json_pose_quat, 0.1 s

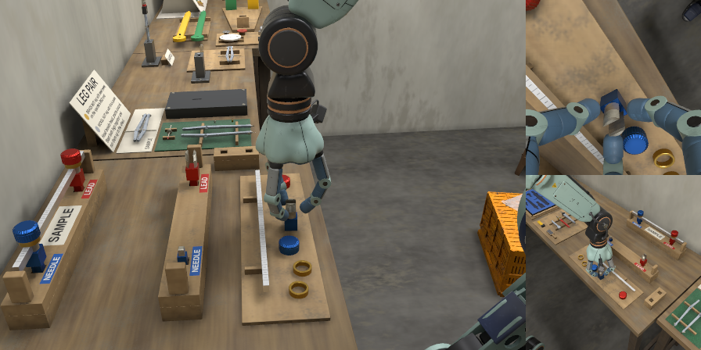R 423 -125 49, -1 0 -100, -23 97 0, 28, tips 0 -22 147, 19 11 147, -19 11 146. Camera 617 491 477, -21 -84 -50, -97 26 -3
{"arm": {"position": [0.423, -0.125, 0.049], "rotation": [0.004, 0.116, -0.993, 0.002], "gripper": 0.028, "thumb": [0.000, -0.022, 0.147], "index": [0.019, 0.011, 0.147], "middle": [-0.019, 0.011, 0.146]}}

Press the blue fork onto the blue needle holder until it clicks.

{"arm": {"position": [0.423, -0.125, 0.042], "rotation": [0.003, 0.116, -0.993, 0.002], "gripper": 0.019, "thumb": [0.000, -0.018, 0.147], "index": [0.015, 0.009, 0.146], "middle": [-0.016, 0.009, 0.146]}}
